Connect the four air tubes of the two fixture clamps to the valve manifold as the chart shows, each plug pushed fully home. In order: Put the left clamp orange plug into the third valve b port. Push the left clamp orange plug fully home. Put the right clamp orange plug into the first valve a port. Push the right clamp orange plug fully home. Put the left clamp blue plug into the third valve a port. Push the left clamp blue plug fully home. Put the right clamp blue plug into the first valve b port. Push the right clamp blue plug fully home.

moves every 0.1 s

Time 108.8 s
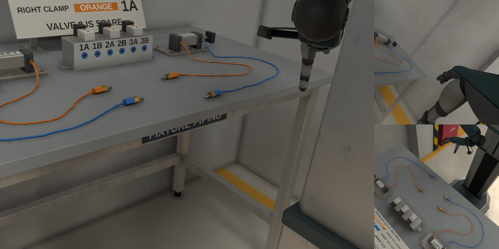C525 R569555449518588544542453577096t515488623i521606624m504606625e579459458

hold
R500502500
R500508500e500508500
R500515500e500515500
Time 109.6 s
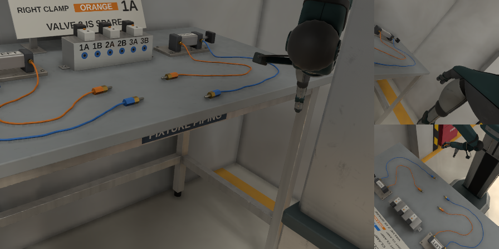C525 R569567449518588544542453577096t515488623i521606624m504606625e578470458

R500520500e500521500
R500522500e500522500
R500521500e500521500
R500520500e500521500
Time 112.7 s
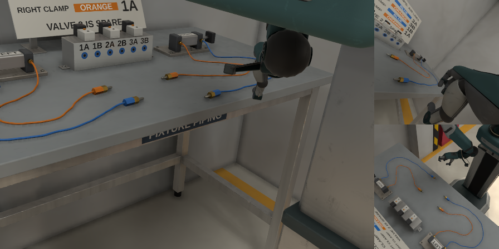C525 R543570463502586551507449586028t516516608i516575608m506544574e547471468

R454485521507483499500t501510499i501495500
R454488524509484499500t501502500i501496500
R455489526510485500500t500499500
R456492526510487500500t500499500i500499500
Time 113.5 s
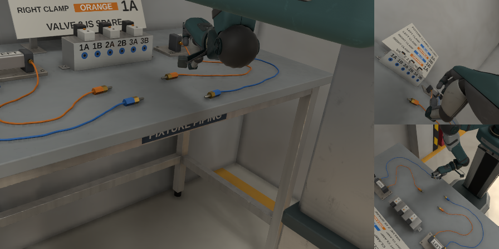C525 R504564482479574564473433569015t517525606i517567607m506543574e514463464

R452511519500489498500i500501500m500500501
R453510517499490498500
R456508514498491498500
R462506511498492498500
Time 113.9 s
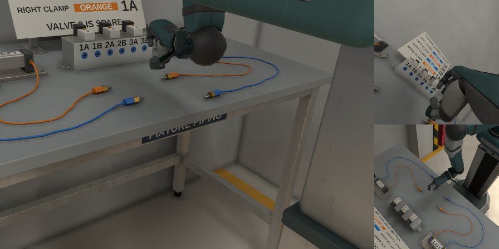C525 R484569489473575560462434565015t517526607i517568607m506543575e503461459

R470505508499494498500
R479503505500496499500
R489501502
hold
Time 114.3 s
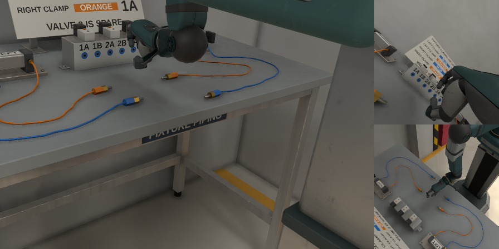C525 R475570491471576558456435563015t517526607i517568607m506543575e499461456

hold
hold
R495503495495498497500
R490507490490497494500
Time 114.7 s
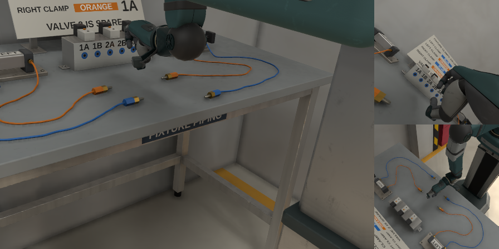C525 R473571489472579554453440565015t517526607i517568607m506543575e498460456

R486509487487495492500
R484511485485495490500
R483511484484494489500
R482511483484494489500
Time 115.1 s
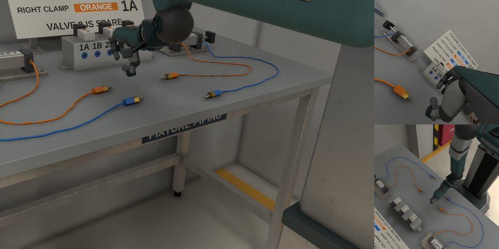C525 R467576482482592535441462571015t517526607i517568607m506543575e494451451

R482511484485494489500
R482511484485494488500
R482512484485493488500
R483512485486494489500
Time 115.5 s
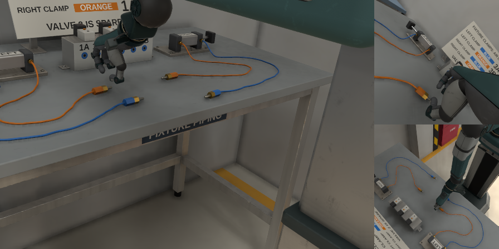C525 R461582474497599514429488570015t517526607i517568607m506543575e490445446

R486516488489495491500
R490520491492496493500
R495520495
R498516498
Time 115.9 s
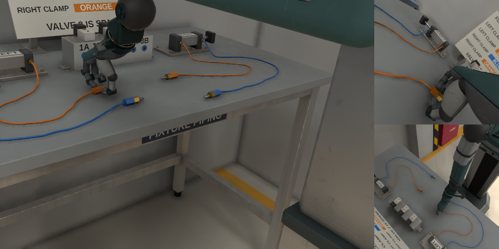C525 R458590471505600505426500567015t517526607i517568607m506543575e486448444

R499509499
hold
hold
Ri499501501
Rt501505500i500496501
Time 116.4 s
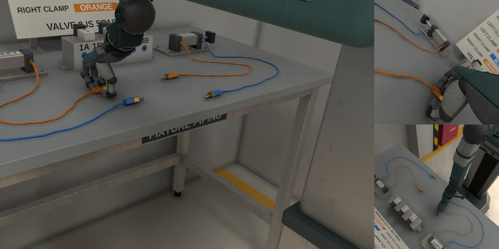C525 R458591471505600505426500567014t516526606i517567607m506543575e486450445

hold
hold
Ri501496501
Rt500502500i500496501
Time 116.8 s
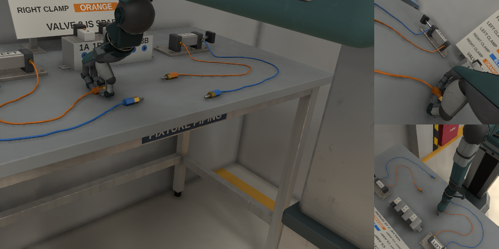C525 R458591471504600505426500567007t517531606i518563607m506543575e486450444

Ri500496501
Rt500503500i500496501
Rt501500499i500499500m500500499
Rm500500497
R502502499501497498500t501502499i501498499
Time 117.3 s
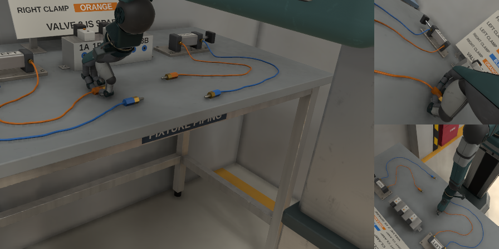C525 R457591471504600505426500567006t518531606i518561607m506543574e486450444

R501501499503493496500i500498500m500500497
R501500499506489495500t500502500m500500497
R500500499507487494500m500500497
R500501499508486494500
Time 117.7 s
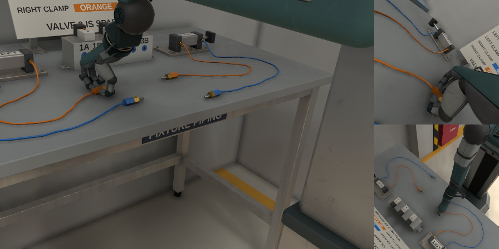C525 R458590471509599514417500556005t518532606i518561607m506544570e485450444

R500501500509486494500i500498500
R501501500510486494500m500500499
R501501500511486494500
R500501499511486495500
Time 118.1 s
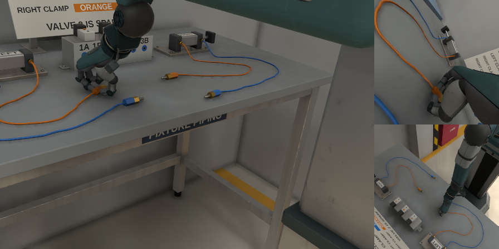C525 R458590471512595530408500539005t518532606i518560607m506544568e484451443

R500501499511487495500
R501501499510489496500
R501502500509491497500
R501502500506494498500
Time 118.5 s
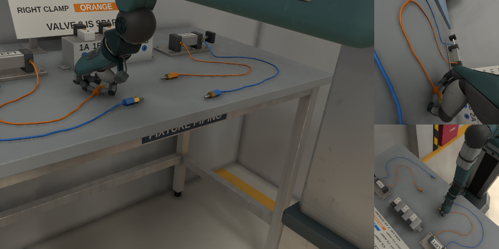C525 R458590472511588545403500523005t518532606i518561607m506544568e483453443

hold
hold
Rt500502499i501497499
R501500501t500506497i501493497
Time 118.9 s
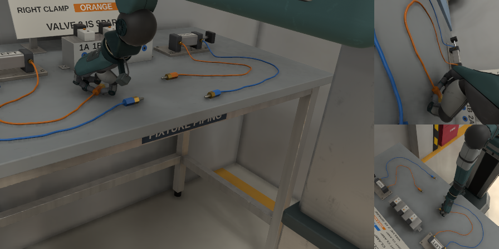C525 R457590472510587548402500521005t518532606i518561607m506544568e483454443

R501494501t500511495i502489494m500501498
R501486501t500512495i502488494m500500497
R503477505501499497500i502488494m500500497
R506472511502497494500t501512495m500500497
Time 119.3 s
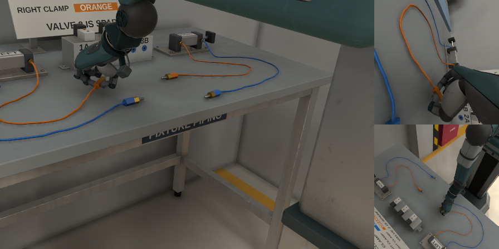C525 R458584473511587548402502520002t517534606i518558607m506544566e484448442

R510476520503494490500m500501498
R513483527503492486500m500501498
R515487530503491485500
R515488531503490485500
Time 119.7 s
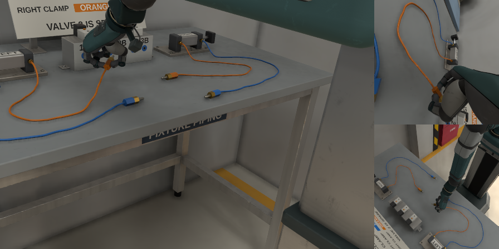C525 R463576483520582554402518510002t517534606i518559607m506545563e490439444

R515489531502489485500
R516490531501489485500
R516491530501488485500
R517494530501488486500
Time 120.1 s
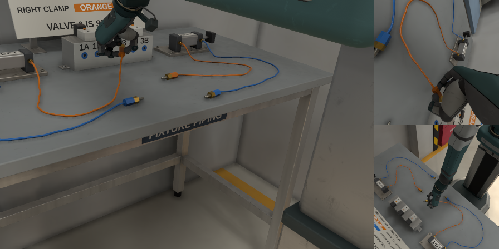C525 R468572496528574561408539495002t517534606i518559607m506545563e496436446

R518499529500488487500
R519503529499488487500
R520504529499487487500
R519504529498487487500
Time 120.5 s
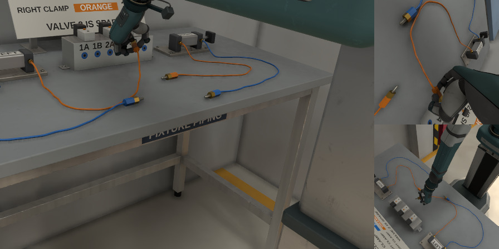C525 R475572509530568567419555479002t517534606i518559607m506545563e501438451

R519505528498486488500
R520504529498486489500
R520505528497486489500
R519505528497486490500
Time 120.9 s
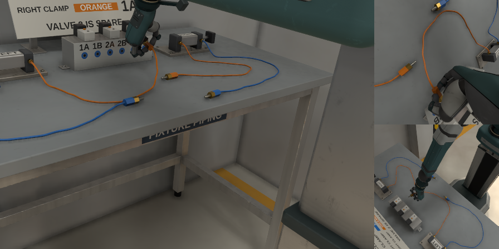C525 R483574521527565571436567462002t517534606i518559607m506545563e506444456

R514510526497488492500
R508515523498491494500
R502517516499495497500
R498515509500498499500
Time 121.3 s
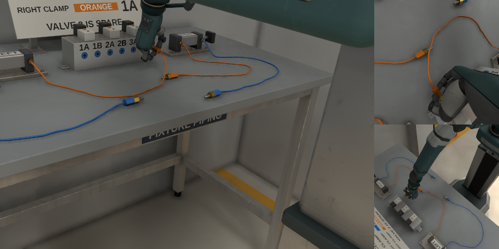C525 R486579531523566572448571452002t517534606i518559607m506545563e508454460

R498509504
R499503501
hold
hold
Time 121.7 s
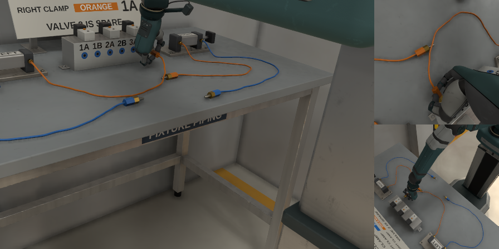C525 R485582532522565572449571452002t517534606i518559607m506545563e508457460

R498500502498501499500
R497499503495502499500
R497499504494502498500
R498499504495502499500
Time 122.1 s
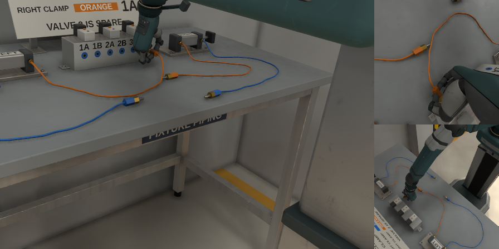C525 R484582533525569567449569448002t517534606i518559607m506545563e507459460

R498500504
R497500504
R496500504499500500500
R496500504
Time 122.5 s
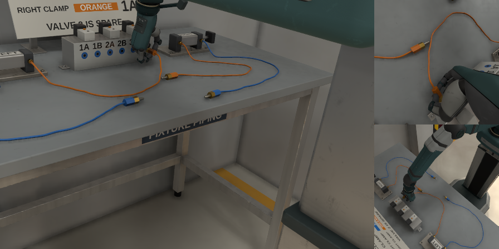C525 R483582535526570566449568448002t517534606i518559607m506545563e507462461

R496500505500500500500
R496500506
R496500505
R495499506
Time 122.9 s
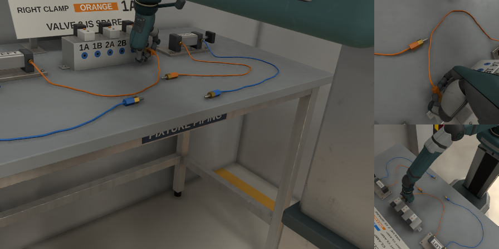C525 R481582536526570566449568448002t518535606i518559607m506545563e507464461

hold
hold
hold
Rt500505498i501494497
Rt501500500i500499500
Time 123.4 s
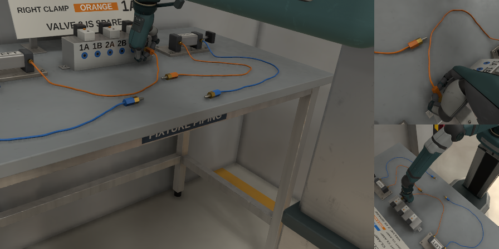C525 R481582537526571566449568448002t518534606i518559607m506545563e506465461

Rt500498500i500502500
Rt500496501i500504500
Rt499496500
hold
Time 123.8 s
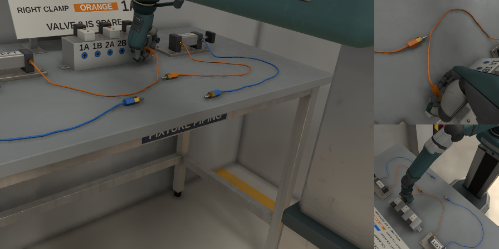C525 R480582537526570566449568448008t519530607i518562607m506545563e506465460

Rt499499499i499502500m500499504
Rm500500506
R502500497m500500506
R505500493i500501500m500500506
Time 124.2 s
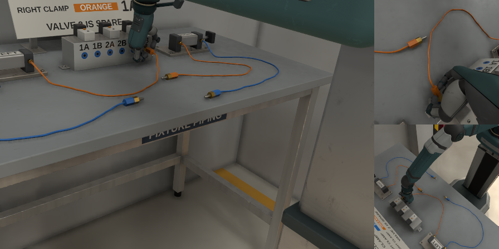C525 R481582537526570566449568448010t518529606i518564607m506544568e506464460

R508499490500501500500m500499505
R509499488m500499504
R506499491m500500502
R503500495m500500502
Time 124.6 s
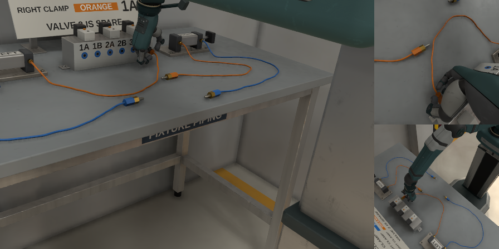C525 R484581533527570566448568448010t518529606i518565607m506543573e507460460

R501500499
hold
hold
Rt500504501i500495501
hold
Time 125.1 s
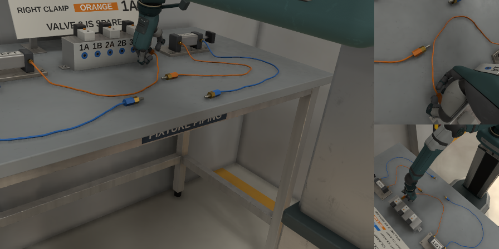C525 R484582532527570566448568448009t518530606i518564608m506543574e507459460

hold
Rt500503500i501494500
Ri501494500
Rt500498500i501494500
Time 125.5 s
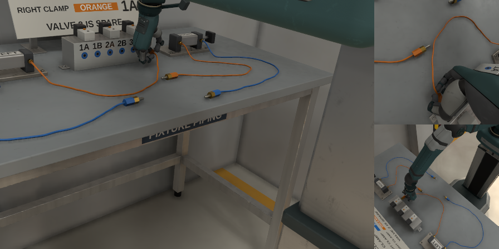C525 R484582532527570566448568448001t518534607i519557609m506543574e507459460

Rt500496500i501494499
Ri501494499
Ri501494498
Rt500500499i500497499
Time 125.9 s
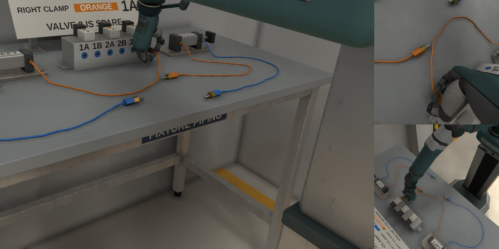C525 R484582532527570566448568448001t518531607i520551608m506543574e507459460

Rt500504499i500497498m500500499
Rt500505500m500501500
R499499501
R497500504t500504501
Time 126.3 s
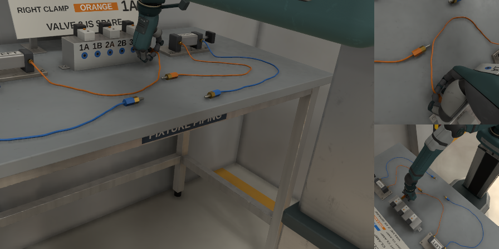C525 R484582533527570566448568448000t518535606i519550608m506544574e507460460

R495500506t500505500
R494499508i500499499
R493499509t500503498i501496497m500499499
R492499510501499500500t500508495i502491494m500500497
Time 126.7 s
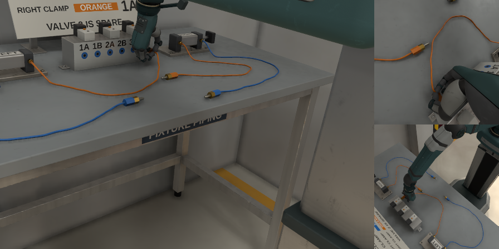C525 R483582534527571565448568448000t519537606i519551608m506544574e507462460

R492499511t501512493i503487491
R492499512500499500500t500512494m500500497
R492498512i502489493m500500497
R492497512m500500497
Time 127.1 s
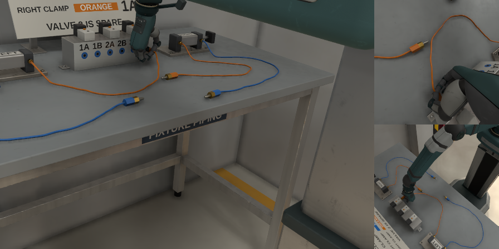C525 R482582535527571565449568447000t520538604i520548606m507544571e507464460

R492497512m500500497
R492497512m500500497
Rm500500497
R493497510
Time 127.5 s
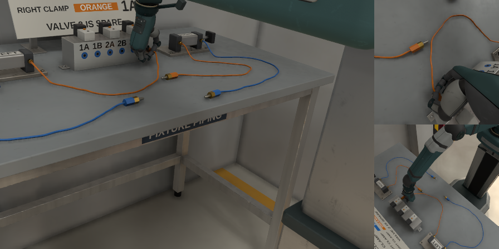C525 R482582535527571565449568447000t520537604i520548606m507544567e506464460

R497497506m500500497
R500497502
R503497498t499512495m500501497
R504498497500501500500i502490493
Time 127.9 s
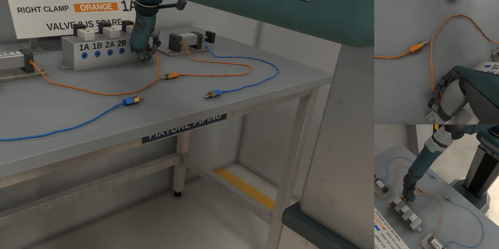C525 R482582534526570566449568448000t520538605i520548606m507544564e507461460

Ri502489493
R502499499t500511494i502490493
R502499499t500512494i503489492
Rt500513493i503488491
